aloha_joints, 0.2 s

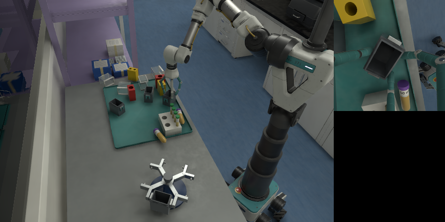R joints 39 116 -91 123 80 -39 -99, 164 -621 68, -1 0 -100, -35 94 0, 57, tips 0 -44 199, 25 18 198, -23 18 198. Torso joints 445. Base. Camera 1022 299 1054, -50 -56 -66, -75 66 1
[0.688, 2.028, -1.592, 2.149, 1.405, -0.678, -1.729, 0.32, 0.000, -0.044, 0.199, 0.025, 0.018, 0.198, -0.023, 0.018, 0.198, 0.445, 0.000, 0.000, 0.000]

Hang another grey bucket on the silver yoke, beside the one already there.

[0.690, 2.046, -1.575, 2.163, 1.421, -0.694, -1.738, 0.20, 0.000, -0.020, 0.195, 0.011, 0.003, 0.193, -0.007, 0.002, 0.193, 0.445, 0.000, 0.000, 0.000]
